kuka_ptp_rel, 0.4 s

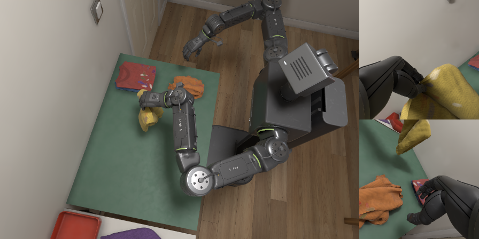R joints 63 87 -66 127 88 -47 -1, 435 -271 203, 7 6 -100, 76 64 9, 44, tips 13 11 104, 18 67 105, 3 67 105, -10 68 102, -23 70 91. L joints 99 38 -90 113 43 -79 80, 582 89 311, 34 0 -94, -94 0 -34, 0, tips 12 -31 104, 18 -44 106, 3 -42 107, -11 -38 103, -23 -40 92. Torso joints 708. Base. Camera 417 459 1155, 1 -36 -93, -98 -20 7

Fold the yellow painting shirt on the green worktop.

R: PTP_REL {A1 -0.03, A2 0.00, A3 -0.03, A4 -0.01, A5 -0.03, A6 0.05, A7 -0.01}
R: GRIP(44.3)
L: PTP_REL {A1 2.50, A2 -2.30, A3 -5.75, A4 -6.89, A5 -1.49, A6 6.97, A7 0.88}
